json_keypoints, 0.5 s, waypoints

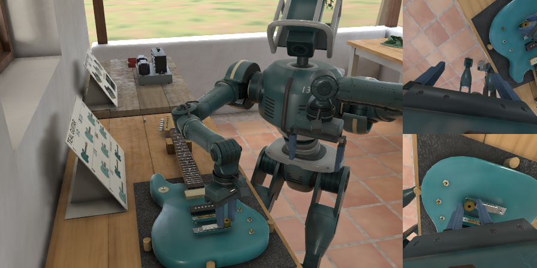R 530 -1 81, -1 1 -100, 96 -27 -1, 30. L 378 176 245, 0 0 -100, 0 -100 0, 110. Base. Camera 1292 435 745, -75 -51 -42, -55 83 -2
{"right": {"points": [530.6, -1.9, 200.7, 505.4, 6.1, 81.0, 553.8, -7.6, 80.4]}, "left": {"points": [377.7, 176.1, 365.1, 377.8, 111.0, 245.2, 377.6, 241.0, 245.1]}, "base": [0.0, 0.0, 0.000]}

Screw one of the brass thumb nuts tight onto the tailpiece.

{"right": {"points": [530.3, -2.0, 200.8, 506.3, -10.4, 80.9, 552.5, 9.5, 80.8]}, "left": {"points": [377.7, 176.2, 365.2, 377.8, 111.1, 245.2, 377.6, 241.1, 245.1]}}
